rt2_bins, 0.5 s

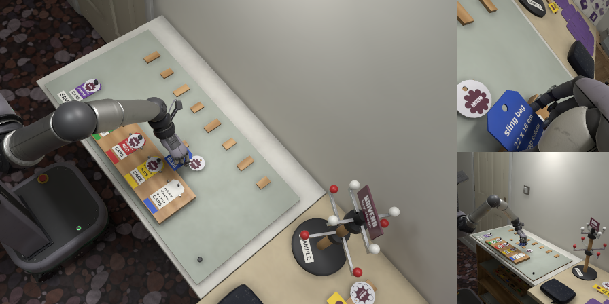R 446 -374 92, 1 -2 -100, -1 -100 2, 34, tips 13 7 104, 13 71 105, 5 36 60, -8 34 54. Base. Camera 110 -797 1314, 35 25 -90, 76 -64 11

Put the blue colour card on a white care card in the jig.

0 80 94 128 128 128 128 155 128 128 128 128 128 128 128 128 128 128 128 128 128 128 128
